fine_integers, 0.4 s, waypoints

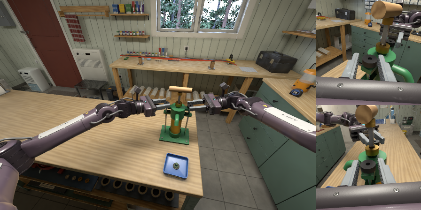R 627 -69 233, -16 98 -14, 99 17 0, 36. L 628 56 233, 51 -85 -12, -86 -51 0, 36. Base. Camera 143 14 589, 79 13 -60, 16 -99 0
62674,-6872,23297,-11788,-13901,-10238,3634,62805,5579,23308,17036,-9666,15140,3625,0,0,0

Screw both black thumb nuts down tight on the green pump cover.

62680,-6866,23281,-11799,-13904,-10238,3634,62706,5054,23264,20444,-5905,17775,3681,0,15,0
